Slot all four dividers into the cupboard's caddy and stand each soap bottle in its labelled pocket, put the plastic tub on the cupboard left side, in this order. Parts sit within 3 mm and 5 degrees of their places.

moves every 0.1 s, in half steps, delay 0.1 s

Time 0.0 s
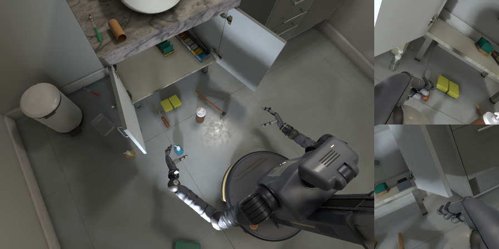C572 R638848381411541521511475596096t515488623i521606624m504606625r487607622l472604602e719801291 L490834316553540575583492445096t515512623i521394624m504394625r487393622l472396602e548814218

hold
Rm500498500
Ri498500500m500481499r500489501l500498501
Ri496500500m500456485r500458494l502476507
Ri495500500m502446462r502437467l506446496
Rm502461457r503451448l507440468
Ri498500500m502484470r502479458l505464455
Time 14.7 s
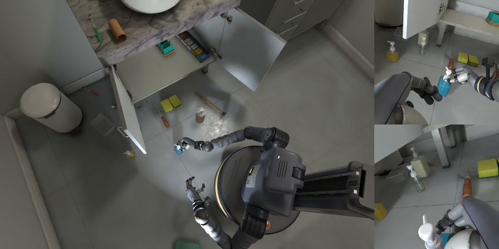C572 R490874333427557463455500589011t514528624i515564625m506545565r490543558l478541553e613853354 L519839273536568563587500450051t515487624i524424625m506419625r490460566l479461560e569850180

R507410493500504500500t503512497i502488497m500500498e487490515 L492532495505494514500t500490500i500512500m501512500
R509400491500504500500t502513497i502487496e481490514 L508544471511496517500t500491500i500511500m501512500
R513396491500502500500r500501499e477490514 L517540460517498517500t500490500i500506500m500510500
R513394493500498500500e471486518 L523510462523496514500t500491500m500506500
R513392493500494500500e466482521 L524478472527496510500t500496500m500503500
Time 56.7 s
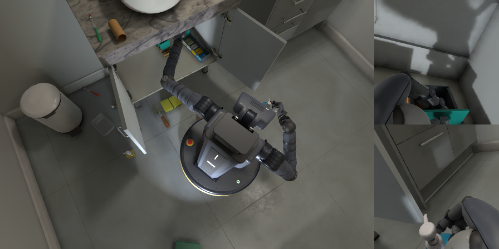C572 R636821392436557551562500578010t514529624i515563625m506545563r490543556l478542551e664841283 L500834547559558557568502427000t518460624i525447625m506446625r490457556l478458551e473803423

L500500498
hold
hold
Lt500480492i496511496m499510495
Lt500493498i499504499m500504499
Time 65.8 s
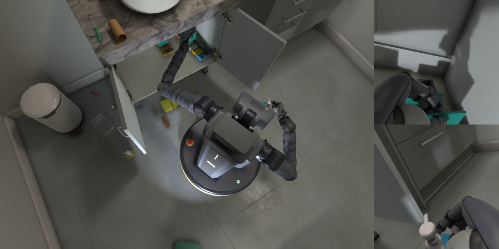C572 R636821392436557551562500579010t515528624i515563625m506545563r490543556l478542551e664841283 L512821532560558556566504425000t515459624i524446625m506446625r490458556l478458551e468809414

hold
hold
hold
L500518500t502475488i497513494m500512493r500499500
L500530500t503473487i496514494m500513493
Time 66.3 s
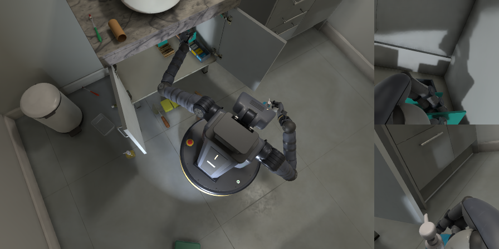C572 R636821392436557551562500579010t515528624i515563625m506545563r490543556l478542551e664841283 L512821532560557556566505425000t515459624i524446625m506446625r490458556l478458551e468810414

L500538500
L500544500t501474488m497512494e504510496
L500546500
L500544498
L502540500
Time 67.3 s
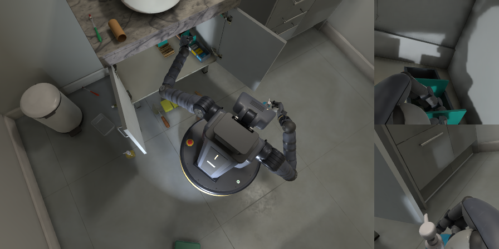C572 R636821392436557551562500579010t515528624i515563625m506545563r490543556l478542551e664841283 L512832532560557557566505425000t516458624i522445625m506445625r490457556l478458551e470815412

L500526500
hold
L500518500
L500508500
L500500500
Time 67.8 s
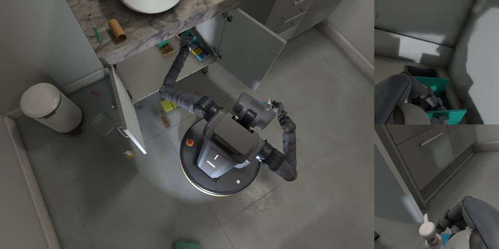C572 R636821392436557551562500578010t515528624i515563625m506545563r490543556l478542551e664841283 L512832532560556557566505425000t516458624i522445625m507446625r490457556l478458551e470815412

L500494500
L500492500
Rt501512497
hold
hold
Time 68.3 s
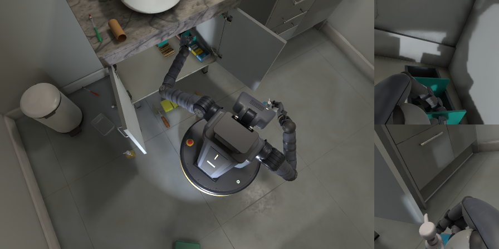C572 R636821392436557551562500578010t515528624i515563625m506545563r490543556l478542551e664841283 L512832532560558556566504425000t515458624i522445625m507445625r490457556l478458551e470814412

hold
hold
Lt499487495i500507497m499507497
Lt500499500i500500501m500501500
Lt500501500i500498500m500499500
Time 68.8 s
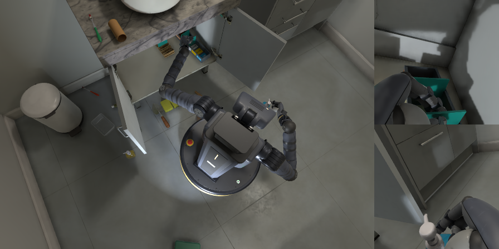C572 R636821392436557551562500579010t515528624i515563625m506545563r490543556l478542551e664841283 L512832532560558556566504425000t515459624i522445625m507445625r490457556l478458551e470814412

Lt501502500i499497500m500497500
Lt501502499i499496499m500496499
Lt501506500i500494500m500494500r500501502l500501501
Lt500507500i501496500r500500504l501502505
Lt500505500i502498500r500500504l500501503
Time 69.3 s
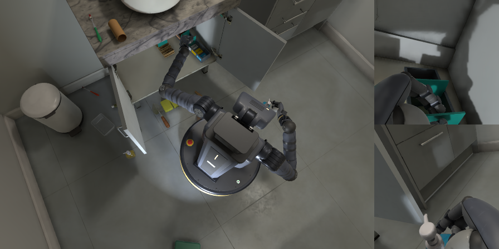C572 R636821392436557551562500579010t515528624i515563625m506545563r490543556l478542551e664841283 L512831532560557556566505425008t515463624i521440625m507440625r490457557l478458551e470814412

Lm499499500r500501503l501501505
Lr500503504l501501504
Lr500502504
Lr500501503l500500502
Li501500500r500500502l500500501
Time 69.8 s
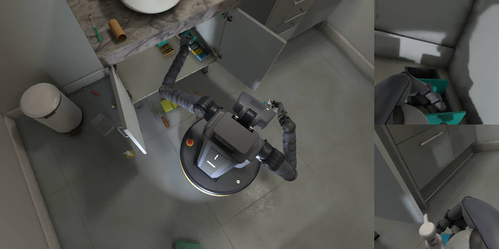C572 R636821392436557551562500579010t515528624i515563625m506545563r490543556l478542551e664841283 L512831532560558556566504425016t515468624i523438625m506438625r490460564l479461558e470814412

hold
Lr500500501
L500490500
L500472500
L496460498e488476505
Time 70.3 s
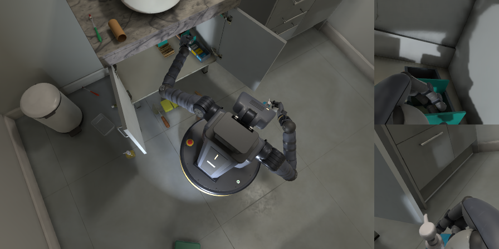C572 R636821392436557551562500579010t515528624i515563625m506545563r490543556l478542551e664841283 L512830532560558556566504425016t515468624i524438625m506438625r490460566l478461559e469813413

L490460497
L469468495500504500500
L437478489500506500500
L410490483500506500500
L398500480500506498500
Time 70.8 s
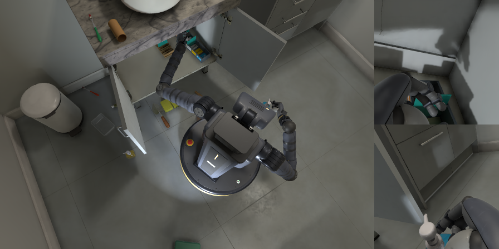C572 R636821392436557551562500579010t515528624i515563625m506545563r490543556l478542551e664841283 L502821530561558554564504423016t515468624i524438625m506438625r490460566l478461559e463808408

L394504483500506498500
L397502487500504498500
L399496488498502498500
L397484491498502498500
L397480493
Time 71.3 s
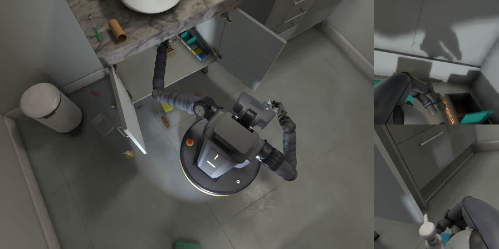C572 R636821392436557551562500579010t515528624i515563625m506545563r490543556l478542551e664841283 L474821526564557551561502421016t515468624i524438625m506438625r490460566l478461559e459807402

L401482494500504502500
L419494495
L448512496
L474518498502500502500
L492510499
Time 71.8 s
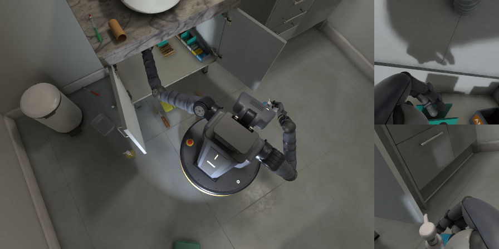C572 R636821392436557551562500579010t515528624i515563625m506545563r490543556l478542551e664841283 L454819525565557550559502420016t515468624i524438625m506438625r490460566l478461559e461806405

hold
hold
L503508512
L506518522
L508522523
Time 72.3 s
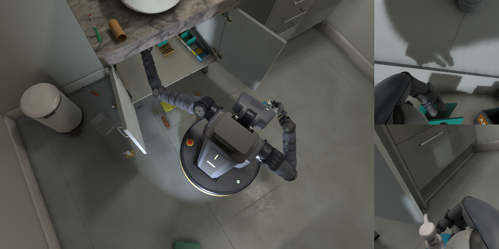C572 R636821392436557551562500579010t515528624i515563625m506545563r490543556l478542551e664841283 L453821525565557550559503420016t515468624i524438625m506438625r490460566l478461559e461807406

L508522519
L509524511e505500510
L510526503e500504500
L510524497
L509520493
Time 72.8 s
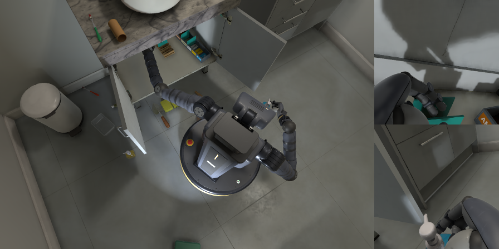C572 R636821392436557551562500579010t515528624i515563625m506545563r490543556l478542551e664841283 L456829530565557550559503419016t515468624i524438625m506438625r490460566l478461559e464807409

hold
hold
hold
Lt500496500i500505500m500505500
hold
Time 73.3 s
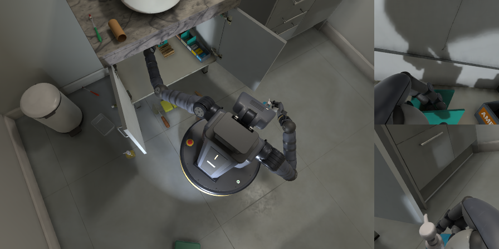C572 R636821392436557551562500579010t515528624i515563625m506545563r490543556l478542551e664841283 L456830529565557550559504420015t515468624i524438625m506438625r490460566l478461559e463808409

Rt503512497 Li500505500m500505500
Lt500497500i500505500m500505500
Lt500497500i500505500m500505500
Lt500497500i499505500m500505500
Lt499500500i499501500m500501500
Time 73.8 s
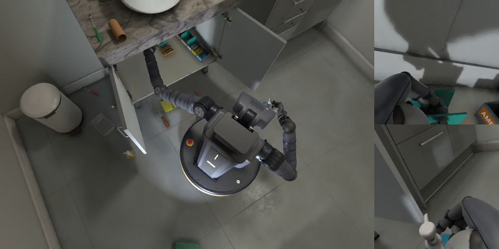C572 R636821392436557551562500579010t515528624i515563625m506545563r490543556l478542551e664841283 L456831529565557550559503420002t515463624i524446626m506446626r490460566l478461559e463808409

Lt500493498i499503499m500503498r500500499
Lt501485494i499506497m499506496r500500497l500500497
Lt502482493i498508496m499508495l501500497
Lr500500497
Lt502483494i498509497m500508496r500500497l501499498
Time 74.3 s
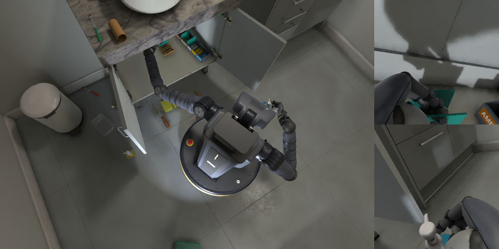C572 R636821392436557551562500579010t515528624i515563625m506545563r490543556l478542551e664841283 L456831529565557550559503420000t515461624i524448625m506447625r490460563l479460557e463808409

Ll501500498
Lr500500497l500500498
hold
L500490500r500499497l500500498
L502474500
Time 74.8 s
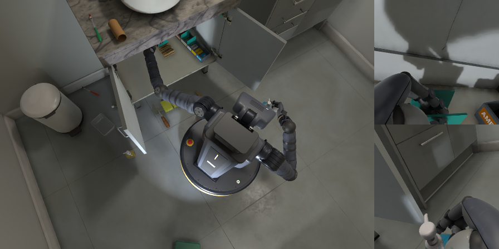C572 R636821392436557551562500579010t515528624i515563625m506545563r490543556l478542551e664841283 L456831529565557550559503420000t515461624i524448626m507447625r490460559l479460554e463808409

L504454498
L508442495r500499499l500499499
L521446488498502500500
L542462476
L563482465r499499499l500499499
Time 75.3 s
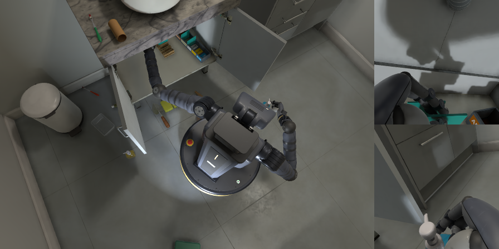C572 R636821392436557551562500579010t515528624i515563625m506545563r490543556l478542551e664841283 L460818527565558549559503419000t515461624i524448626m507447625r490459557l478459552e460805405

L583496455500502498500e484522447
L592498452e486518449
Rt501512497 L594492452500500498500
L599486462500498498500
L603486479498496498500
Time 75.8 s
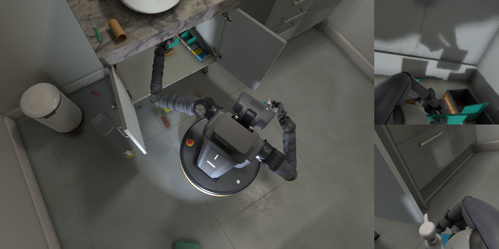C572 R636821392436557551562500579010t515528624i515563625m506545563r490543556l478542551e664841283 L481816516565557549559502419000t515461624i524448626m507447625r490458556l478458551e457809394

L604490501498494498500
L604492521500494498500
L599498532500492498500e517478561
L593504536498490498500e520466567
L575510532500490498500e519470557
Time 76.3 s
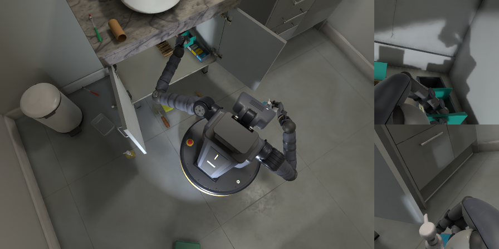C572 R636821392436557551562500578010t515528624i515563625m506545563r490543556l478542551e664841283 L509814517563557553564501423000t515461624i524448626m507447625r490458556l478458551e460809402

L546516520
L521516508500498500500
L506506503
hold
hold
